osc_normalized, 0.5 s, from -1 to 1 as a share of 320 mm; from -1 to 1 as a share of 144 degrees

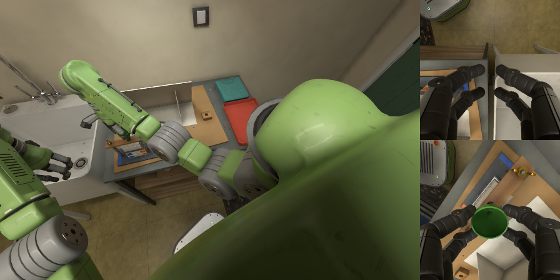R 608 -40 207, 0 0 -100, 97 23 0, 34, tips 19 -25 146, 18 25 146, -18 25 146, -18 -25 146. L 572 197 223, 0 1 -100, 49 87 1, 13, tips 18 15 147, 18 -15 147, -18 -15 146, -18 14 147. Base. Camera 86 -47 732, 39 -37 -84, -68 -73 0

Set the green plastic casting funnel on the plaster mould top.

[0.001, 0.009, -0.029, 0.000, 0.000, 0.000, 0.69, 0.000, 0.000, 0.000, 0.000, 0.000, 0.000, 0.000, 0.000, 0.000, 0.000, 0.000, 0.000, 0.000, 0.000, 0.000, 0.000, 0.000, 0.000, 0.79, 0.000, 0.000, 0.000, 0.000, 0.000, 0.000, 0.000, 0.000, 0.000, 0.000, 0.000, 0.000, 0.000, 0.000, 0.000]
